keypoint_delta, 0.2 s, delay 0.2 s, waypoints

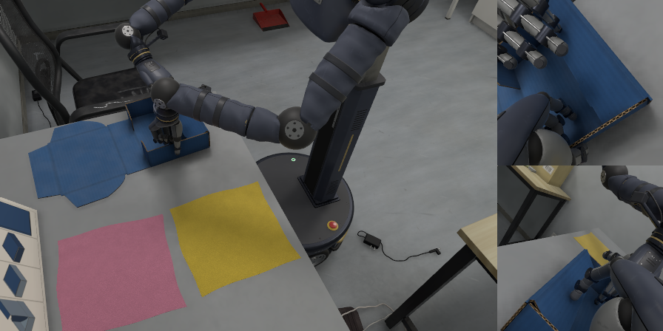R -195 770 877, 23 94 -24, 65 -33 -69, 96, tips 16 -12 122, 24 67 125, 4 154 102, -18 145 98, -38 123 85. L -155 796 704, 19 91 -36, 45 -41 -79, 11, tips 12 -45 122, 13 -99 124, 6 -44 74, -10 -40 66, -22 -39 60. Base. Camera 1633, 4 77 64, 100 -6 0

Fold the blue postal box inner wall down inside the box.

R504507499497500504495504500t500501501i500498500m500500500r500500500l500500500 L501514501503497498508495490t502493497i503495499m500500501r500500500l501500500 B500500500
